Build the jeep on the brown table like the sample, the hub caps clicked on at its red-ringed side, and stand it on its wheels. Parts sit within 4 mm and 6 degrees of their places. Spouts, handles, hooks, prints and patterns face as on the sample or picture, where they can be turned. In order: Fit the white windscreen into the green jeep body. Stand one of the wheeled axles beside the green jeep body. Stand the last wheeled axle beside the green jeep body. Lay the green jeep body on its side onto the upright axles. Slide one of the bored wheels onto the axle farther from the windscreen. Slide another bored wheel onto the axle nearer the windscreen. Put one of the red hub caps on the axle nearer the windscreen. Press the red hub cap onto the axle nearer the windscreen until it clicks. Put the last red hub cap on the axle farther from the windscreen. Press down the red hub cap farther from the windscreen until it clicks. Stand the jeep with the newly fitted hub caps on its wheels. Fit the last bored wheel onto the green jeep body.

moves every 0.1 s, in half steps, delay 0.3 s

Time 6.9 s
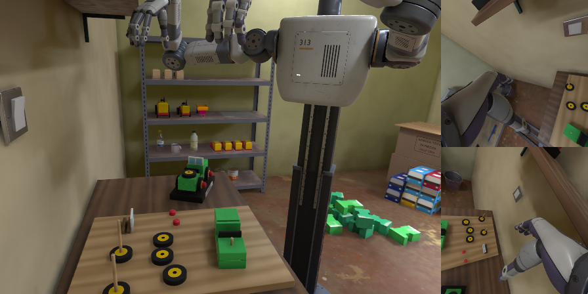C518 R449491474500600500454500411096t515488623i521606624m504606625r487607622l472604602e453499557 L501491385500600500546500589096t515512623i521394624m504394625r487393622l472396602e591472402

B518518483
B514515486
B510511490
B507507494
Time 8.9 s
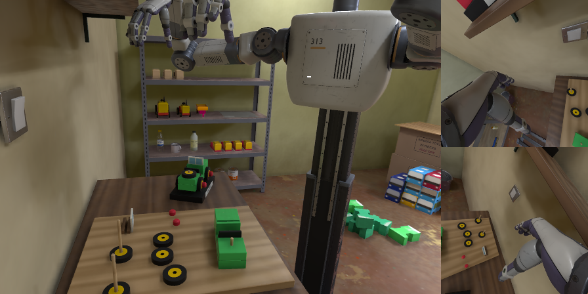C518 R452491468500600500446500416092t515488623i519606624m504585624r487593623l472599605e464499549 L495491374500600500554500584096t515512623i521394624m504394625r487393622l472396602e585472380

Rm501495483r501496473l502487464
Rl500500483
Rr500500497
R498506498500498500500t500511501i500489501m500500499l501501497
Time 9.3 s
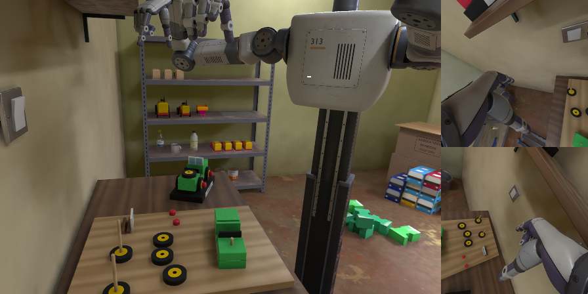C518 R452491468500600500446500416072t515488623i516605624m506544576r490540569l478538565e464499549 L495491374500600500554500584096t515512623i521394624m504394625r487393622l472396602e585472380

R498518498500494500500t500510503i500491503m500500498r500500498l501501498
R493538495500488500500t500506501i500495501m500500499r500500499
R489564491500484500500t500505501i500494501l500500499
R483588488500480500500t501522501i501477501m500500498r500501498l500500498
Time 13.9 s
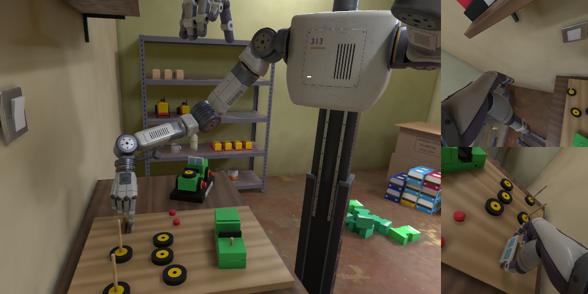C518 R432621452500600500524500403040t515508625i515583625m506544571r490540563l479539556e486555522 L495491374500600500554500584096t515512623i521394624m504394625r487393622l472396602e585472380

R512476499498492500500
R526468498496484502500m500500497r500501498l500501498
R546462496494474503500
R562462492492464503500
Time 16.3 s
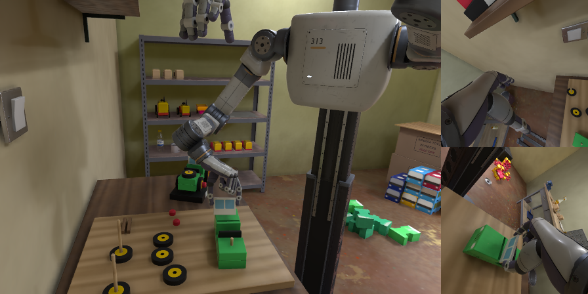C518 R506601442506596471600494499040t516509624i515583625m506545563r490542556l478542551e494558531 L495491374500600500554500584096t515512623i521394624m504394625r487393622l472396602e585472380

hold
hold
R498506500496500498500
R498510500494500497500
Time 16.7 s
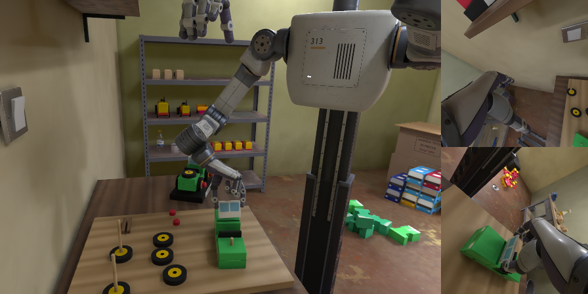C518 R509603442508595470599495510040t516509624i515583625m506545563r490542556l478542551e494559529 L495491374500600500554500584096t515512623i521394624m504394625r487393622l472396602e585472380

R500512500
R500510500
R498506504
R497504506
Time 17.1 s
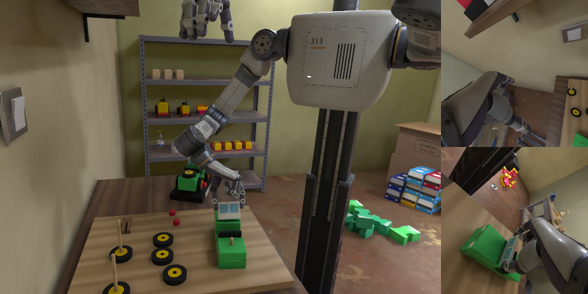C518 R508604442509594467599493510040t516509624i515583625m506545563r490542556l478542551e494559530 L495491374500600500554500584096t515512623i521394624m504394625r487393622l472396602e585472380

R494502505502500500500
R494502503504500502500
R494502501504500502500
R496502498504500504500
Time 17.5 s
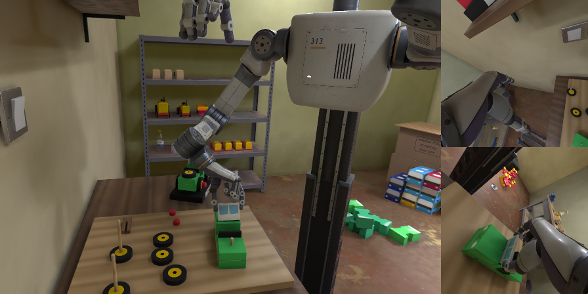C518 R508606442510594468599493510040t516509624i515583625m506545563r490542556l478542551e495559530 L495491374500600500554500584096t515512623i521394624m504394625r487393622l472396602e585472380

R498502498505500506500
R500500498507502507500
R500500496509502507500
R501500492513502507500e500508476
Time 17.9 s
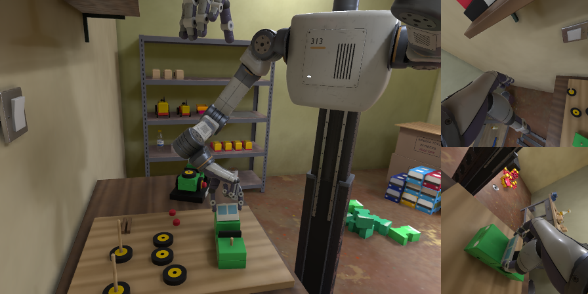C518 R507606442508595470599495510040t515509624i515583625m506545563r490542556l478542551e494559529 L495491374500600500554500584096t515512623i521394624m504394625r487393622l472396602e585472380

R501502488522500504500
R503502486530500503500
R501504484530500503500
R501506486526500502500
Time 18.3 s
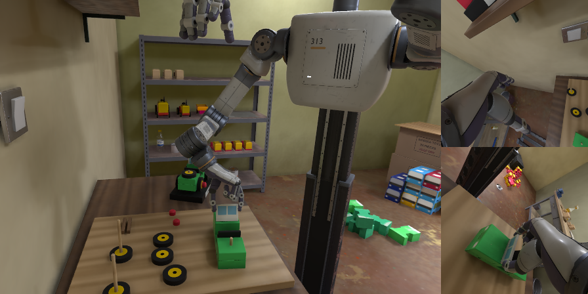C518 R507606442503598479600498509040t515509624i515583625m506545563r490542556l478542551e493560524 L495491374500600500554500584096t515512623i521394624m504394625r487393622l472396602e585472380

R501504492516500501500
hold
hold
hold
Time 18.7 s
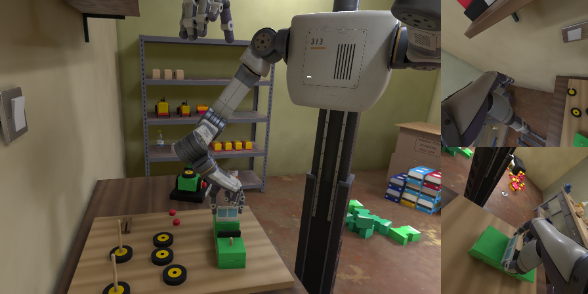C518 R507607439502600497600498509040t515509624i515583625m506545563r490542556l478542551e492560514 L495491374500600500554500584096t515512623i521394624m504394625r487393622l472396602e585472380

Rt503529496r500501500
R500504500
R500508500
R500516500
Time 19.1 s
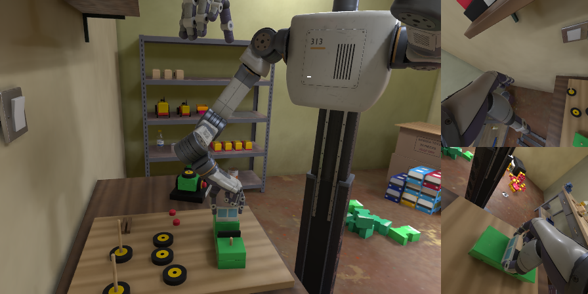C518 R507607440502600497600498509040t515508624i515583625m506545563r490542556l478542551e492560514 L494491374500600500554500584096t515512623i521394624m504394625r487393622l472396602e585472380

R500524500
R500524500
R500520502
R500510502
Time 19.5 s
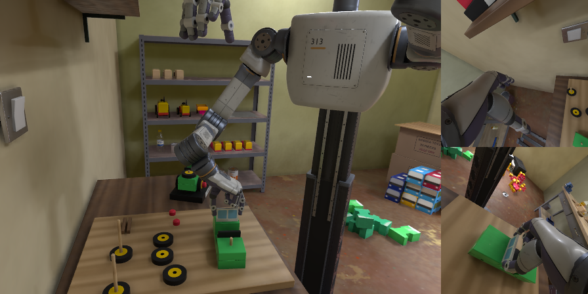C518 R507609439502600497600498509040t515508624i515583625m506545563r490543556l478542551e492561514 L495491374500600500554500584096t515512623i521394624m504394625r487393622l472396602e585472380

R500502502
R500498502
R500498502
hold
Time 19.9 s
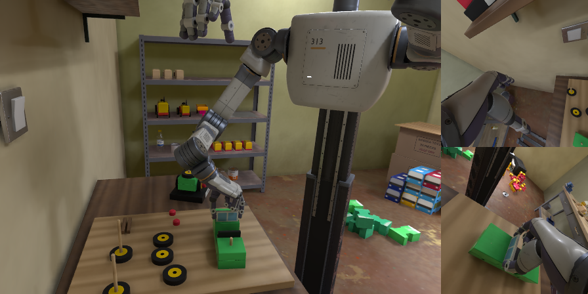C518 R507610439502600497600498509040t515508624i515583625m506545563r490543556l478542551e492561514 L495491374500600500554500584096t515512623i521394624m504394625r487393622l472396602e585472380

hold
R500500500t502515499i501485499
Rt499500500i499500500
Rt500498500i500502500
Rt500496500i500504500
R500494500t500491500i500510500m500499503r500499502l500499501
R498490500500502500500i500510500m500499506r500500504l501497503
R498484500500508500500t500496500i500506500r500499504l500499504
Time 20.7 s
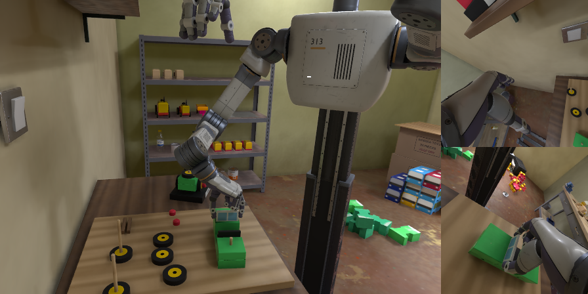C518 R508610440502600497600498509043t515506624i515585625m506545563r490543556l478542551e492561514 L495491374500600500554500584096t515512623i521394624m504394625r487393622l472396602e585472380

R498478498500516500500t500506500i500494500m500500509r500498508l501498508
R494470499500526500500t500512500i500489500
R490464497500534500500t500511500i500489500
R481464494500538498500t500511500i500489500
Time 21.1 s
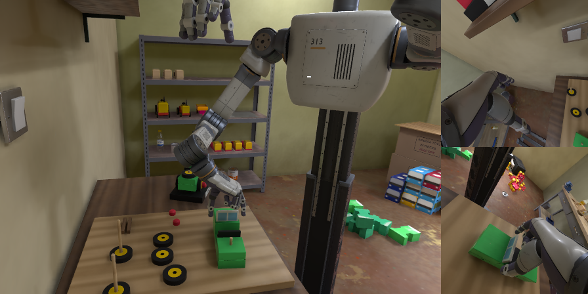C518 R507608439502600497600498505056t515498624i515595626m506543568r490542560l478540554e492561515 L495491374500600500554500584096t515512623i521394624m504394625r487393622l472396602e585472380

R475466490500540498500t500510500i500504500
R465472485500540500500t500510500
R456476484500540500500t500509500e505500508
R448482481500540500500t500509500
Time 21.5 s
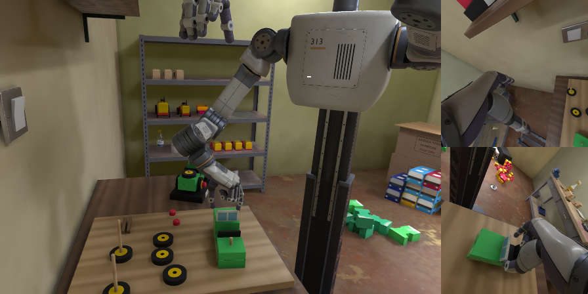C518 R505602439502600497599498485037t515511625i515582626m506544574r490540566l479539560e492560519 L495491374500600500554500584096t515512623i521394624m504394625r487393622l472396602e585472380

R442488479500540498500t500499500i500499500
R440492477500540500500t501505499i501490500m500500499r500500499l500501499
R438496478500540500500t500503500i500497500m500500499r500500501l500501500
R438496480500540500500t500503500i500489500m500499500
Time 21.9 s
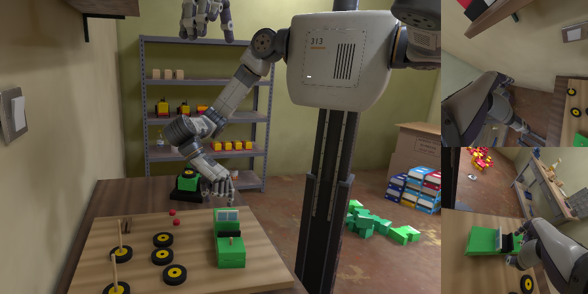C518 R497597436501600496591497459029t515522625i515589626m506544574r490540566l479539560e493560521 L495491374500600500554500584096t515512623i521394624m504394625r487393622l472396602e585472380

R438498480500540500500t500502500i500489500m500500501r500500501
R438500480500538500500t500502500
R438500480500540500500t500501499i500493499
R438500480500540500500t501513497i501488497m500500498r500500498l500500498
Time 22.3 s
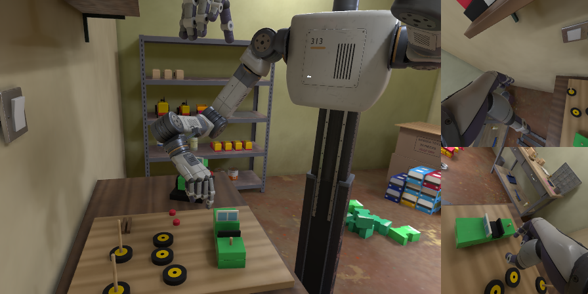C518 R483596431501600496574497433020t515526624i515579626m506543574r490540567l478539560e492560520 L495491374500600500554500584096t515512623i521394624m504394625r487393622l472396602e585472380

R438500480500540500500t500501500i500495500m500500499r500500499l500499500
R438500480500540500500
R436500480500540500500t499498501i499500501m500500501l501500501
R436500480500540500500t501512497i501488497m500500498r500500498l501501498
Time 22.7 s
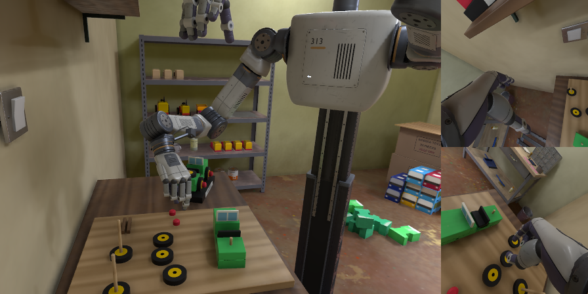C518 R472596427501600497556497417011t515530623i516568625m506543574r490540566l478539559e492560518 L495491374500600500554500584096t515512623i521394624m504394625r487393622l472396602e585472380

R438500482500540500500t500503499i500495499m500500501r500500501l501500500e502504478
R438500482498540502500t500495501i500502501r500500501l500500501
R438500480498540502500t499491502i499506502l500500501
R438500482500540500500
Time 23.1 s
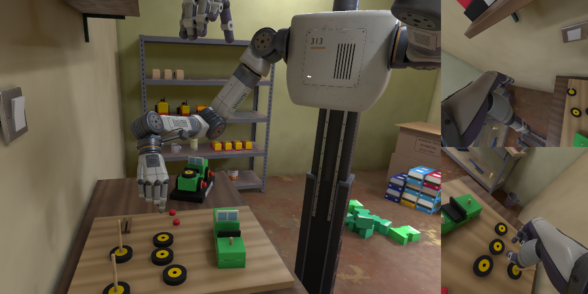C518 R459596423501600497531497405005t515533623i516563625m506543573r490540565l479539559e491559515 L495491374500600500554500584096t515512623i521394624m504394625r487393622l472396602e585472380

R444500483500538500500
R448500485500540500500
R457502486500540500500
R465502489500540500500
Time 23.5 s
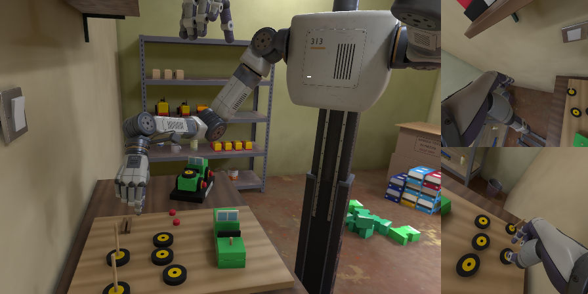C518 R447596419500600496504496400010t515529624i515565626m506543574r490540566l479539560e491560510 L495491374500600500554500584096t515512623i521394624m504394625r487393622l472396602e585472380

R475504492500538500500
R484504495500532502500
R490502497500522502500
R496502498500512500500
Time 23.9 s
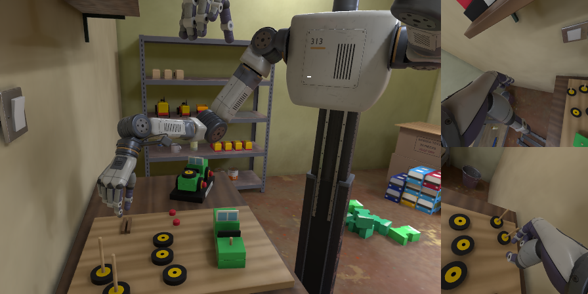C518 R437596416500600496473496404011t515528624i515565626m506543574r490540566l479539559e492561505 L495491374500600500554500584096t515512623i521394624m504394625r487393622l472396602e585472380

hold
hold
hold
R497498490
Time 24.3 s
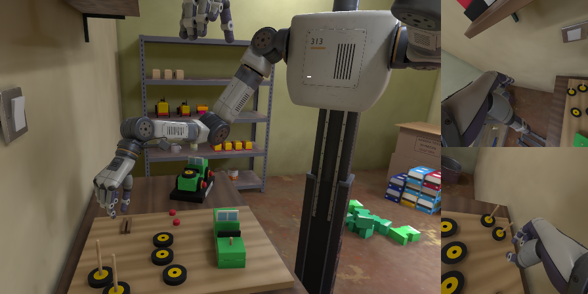C518 R435597416499600496460496408011t515528624i515565626m506543574r490540566l479539559e494562504 L495491374500600500554500584096t515512623i521394624m504394625r487393622l472396602e585472380

R494494474
R487490449500502500500
R483488427500504500500
R482492415500506500500
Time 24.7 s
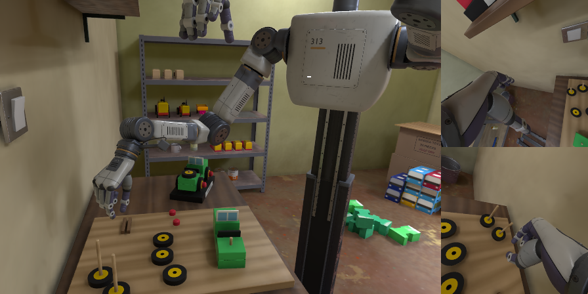C518 R435596415499600497460496408011t515528624i515565626m506543574r490540566l479539559e494561503 L495491374500600500554500584096t515512623i521394624m504394625r487393622l472396602e585472380

R482498417
R486508439500504502500
R493514465
R499512486
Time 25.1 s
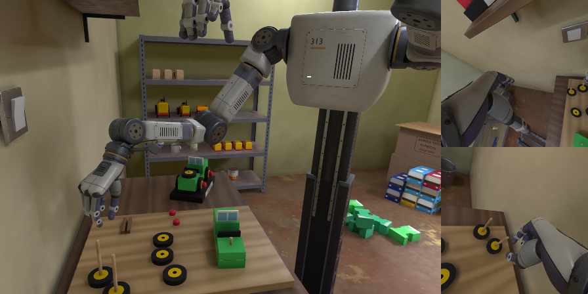C518 R432595401499600497457497410011t515528624i515565626m506543574r490540566l479539559e491557491 L495491374500600500554500584096t515512623i521394624m504394625r487393622l472396602e585472380

hold
hold
hold
hold
